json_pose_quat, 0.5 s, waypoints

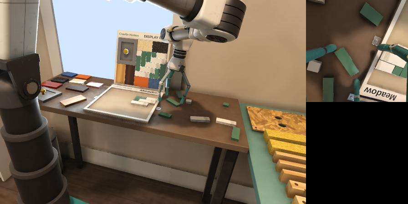R 521 -318 36, -14 8 -99, 4 100 8, 110, tips 0 -62 200, 53 31 199, -53 30 199. Base. Camera -345 -524 477, 84 28 -47, 34 -94 5
{"arm": {"position": [0.521, -0.318, 0.036], "rotation": [0.070, -0.019, -0.997, -0.041], "gripper": 0.110, "thumb": [0.000, -0.062, 0.200], "index": [0.053, 0.031, 0.199], "middle": [-0.053, 0.030, 0.199]}, "base": [0.000, 0.000, 0.000]}

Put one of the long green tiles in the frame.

{"arm": {"position": [0.521, -0.318, 0.016], "gripper": 0.112, "index": [0.054, 0.031, 0.200], "middle": [-0.054, 0.031, 0.199]}}
